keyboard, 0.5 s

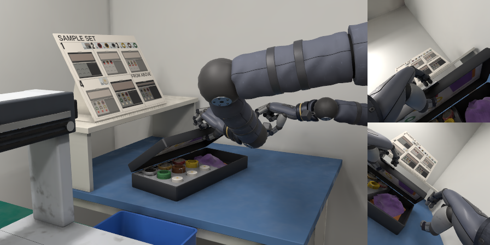R 267 285 1296, -54 77 35, -64 -64 42, 41, tips 15 19 124, 24 75 126, 7 75 126, -10 40 66, -21 39 59. L 57 265 1187, -54 56 63, 37 83 -43, 37, tips 15 -20 124, 23 -72 126, 6 -72 126, -10 -40 66, -22 -39 60. Base. Camera 432, 0 20 98, 100 0 0

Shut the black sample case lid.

R> x1 L> d11 f17 s5 z3 thumb 0 2 0 index 1 -2 0 middle 0 -2 0
